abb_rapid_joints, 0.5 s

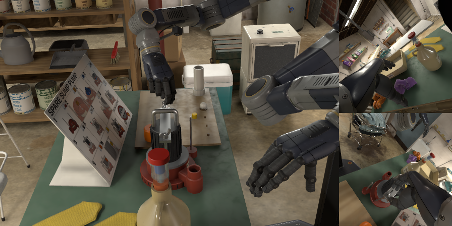R joints 33 62 -69 69 92 -86 -73, 507 -109 227, 0 0 -100, -21 98 0, 25, tips 15 27 124, 23 67 126, 7 67 125, -10 40 66, -21 39 60. L joints -3 51 79 120 0 -114 -81, 389 427 311, 26 8 -96, -96 1 -26, 96, tips 15 12 123, 21 -106 124, 4 -106 125, -13 -107 122, -28 -104 102. Torso joints 730. Base. Camera 670 916 789, -14 -85 -51, -98 19 -5
T_ROB_R: MoveAbsJ [33.4,62.5,-69.1,68.8,92.1,-86.4,-72.7], vmax, fine, tool0;
T_ROB_R: g_MoveTo 24.9;
T_ROB_R: Set_thumb [14.8,26.9,124.4];
T_ROB_R: Set_index [23.3,66.9,125.5];
T_ROB_R: Set_middle [6.7,66.7,125.5];
T_ROB_R: Set_ring [-9.8,40.4,65.9];
T_ROB_R: Set_little [-21.3,38.7,59.6];
T_ROB_L: MoveAbsJ [-3.3,51.2,79.2,120.4,0.1,-114.3,-80.6], vmax, fine, tool0;
T_ROB_L: g_MoveTo 96.0;
T_ROB_L: Set_thumb [15.1,12.0,123.1];
T_ROB_L: Set_index [21.1,-105.7,124.2];
T_ROB_L: Set_middle [4.0,-106.2,125.3];
T_ROB_L: Set_ring [-12.5,-106.9,121.5];
T_ROB_L: Set_little [-28.1,-104.4,102.2];
Set_torso [730.4];
Set_base [0.0,0.0,0.0];

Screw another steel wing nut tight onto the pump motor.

T_ROB_R: MoveAbsJ [25.2,66.7,-68.4,56.6,95.8,-97.8,-94.9], vmax, fine, tool0;
T_ROB_R: g_MoveTo 24.5;
T_ROB_R: Set_thumb [14.6,26.7,124.4];
T_ROB_R: Set_middle [6.6,66.6,125.5];
T_ROB_R: Set_ring [-9.9,40.4,66.0];
T_ROB_R: Set_little [-20.7,38.8,59.5];
